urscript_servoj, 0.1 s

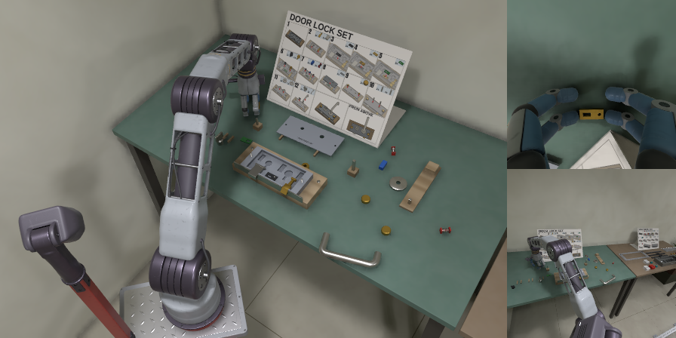R joints 25 40 74 0 66 -14, 920 -278 -2, -1 0 -100, 98 -18 -1, 35, tips 18 -25 130, 18 26 131, -18 27 130, -18 -27 130. Torso joints 186. Base. Camera -295 -185 1143, 64 -3 -77, -17 -98 -10
servoj([0.4322, 0.6993, 1.2871, -0.0036, 1.1601, -0.2494])
rq_move(184)
set_thumb([0.018, -0.025, 0.130])
set_index([0.018, 0.026, 0.131])
set_middle([-0.018, 0.027, 0.130])
set_ring([-0.018, -0.027, 0.130])
set_torso([0.186])
set_base([0.000, 0.000, 0.0000])

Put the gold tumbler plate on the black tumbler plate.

rq_move(218)
set_thumb([0.018, -0.016, 0.130])
set_index([0.018, 0.018, 0.131])
set_middle([-0.018, 0.016, 0.130])
set_ring([-0.018, -0.018, 0.130])
set_base([0.000, 0.000, -0.0003])
